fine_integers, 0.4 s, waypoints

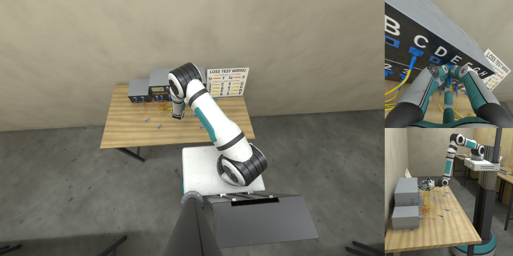R 684 175 152, 93 -28 -23, -33 -91 -26, 21, tips 0 -11 148, 6 1 144, 13 19 148, -14 18 149, -9 -2 146. Base. Camera 2 185 950, 41 -3 -91, -8 -100 0
68388,17531,15194,23614,-6744,19366,2141,0,-1082,14814,606,80,14404,1293,1869,14793,-1406,1765,14856,-922,-156,14632,0,0,0

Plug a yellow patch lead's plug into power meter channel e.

67097,17485,15167,23554,-6822,19315,2043,0,-846,14663,542,31,14382,1394,1912,14684,-1415,1879,14759,-761,-137,14539,0,17,0
